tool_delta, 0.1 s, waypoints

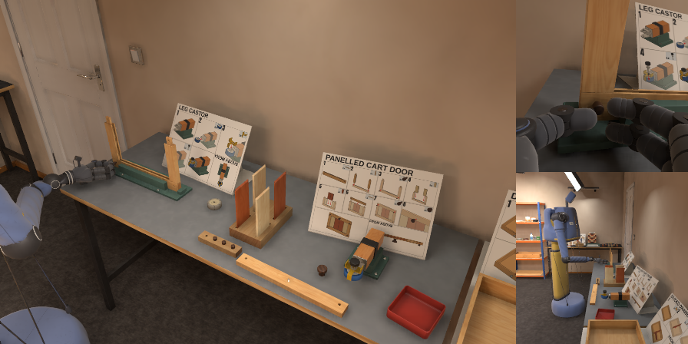R -682 1061 1706, 74 10 67, 68 -7 -73, 10, tips 0 -17 159, 15 15 160, -15 15 160. Base. Camera 1101, -1 54 84, 100 2 0

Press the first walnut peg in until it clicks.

R502506501499500500490t500505500i500494500m500494500 B500500500
